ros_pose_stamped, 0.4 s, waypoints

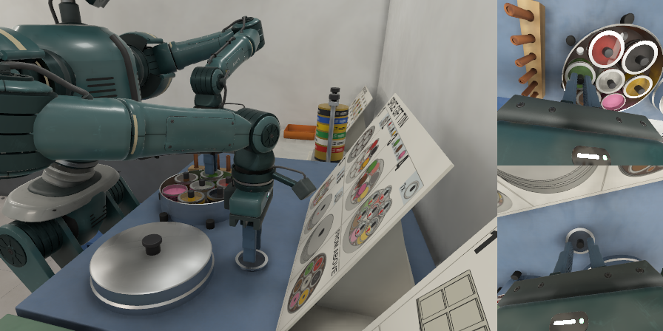R 472 -176 30, -1 0 -100, 1 -100 0, 27. L 306 66 69, 0 0 -100, -1 -100 0, 13. Base. Camera 587 -635 365, -24 90 -36, 97 26 0
right_pose: {position: {x: 0.4721, y: -0.1764, z: 0.0298}, orientation: {x: -1.000, y: -0.005, z: 0.004, w: 0.000}}
right_gripper: {position: 0.0273}
left_pose: {position: {x: 0.3056, y: 0.0660, z: 0.0689}, orientation: {x: 1.000, y: -0.006, z: 0.002, w: 0.001}}
left_gripper: {position: 0.0125}
base: {forward: 0.0000, left: 0.0000, turn_left: 0.000}

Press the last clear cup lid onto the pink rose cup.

right_pose: {position: {x: 0.4715, y: -0.1764, z: 0.0216}, orientation: {x: -1.000, y: -0.005, z: 0.004, w: 0.001}}
right_gripper: {position: 0.0015}
left_pose: {position: {x: 0.3050, y: 0.0659, z: 0.0551}, orientation: {x: 1.000, y: -0.006, z: 0.003, w: 0.002}}
left_gripper: {position: 0.0005}
base: {forward: -0.0001, left: 0.0000, turn_left: 0.000}
